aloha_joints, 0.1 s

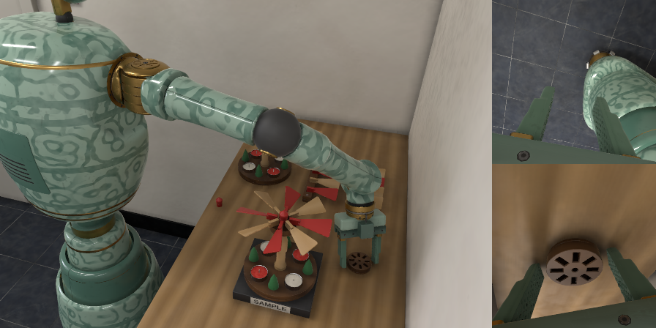R joints 93 90 -129 71 -114 69 -75, 223 -723 817, -25 -23 -94, 68 -73 0, 72. L joints 58 -24 122 141 111 114 -145, 125 379 799, 0 0 -100, 33 -95 0, 44. Torso joints 334. Base. Camera -535 -897 1631, 67 45 -59, 55 -83 0
[1.012, -0.417, 2.126, 2.466, 1.933, 1.995, -2.536, 0.40, 1.618, 1.573, -2.254, 1.243, -1.989, 1.211, -1.302, 0.65, 0.334, 0.000, 0.000, 0.000]

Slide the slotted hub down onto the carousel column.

[1.012, -0.417, 2.127, 2.466, 1.933, 1.995, -2.536, 0.40, 1.618, 1.573, -2.255, 1.242, -1.988, 1.211, -1.302, 0.44, 0.334, 0.000, 0.000, 0.001]
